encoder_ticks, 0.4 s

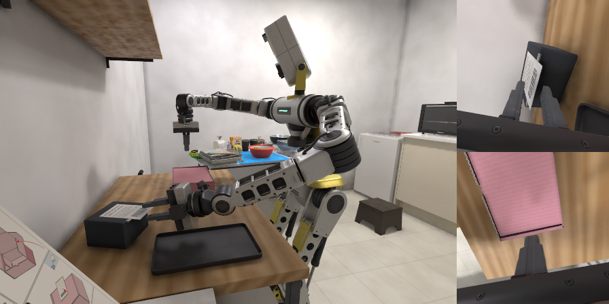R joints 100 26 -97 78 99 -89 -39, 519 -123 1023, 0 0 -100, 100 0 0, 0. L joints 63 55 -90 77 -93 -13 83, 647 291 931, 90 -37 -21, -20 8 -98, 26. Torso joints 435. Base. Camera 574 879 1202, -24 -95 -20, -97 24 0
3183,2344,943,2933,3177,1035,1608,0,2761,2678,1020,2925,993,1895,2987,26,435,0,0,2048

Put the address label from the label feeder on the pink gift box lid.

3184,2344,943,2933,3177,1035,1608,0,2770,2659,1015,2901,979,1898,3007,26,435,0,0,2048
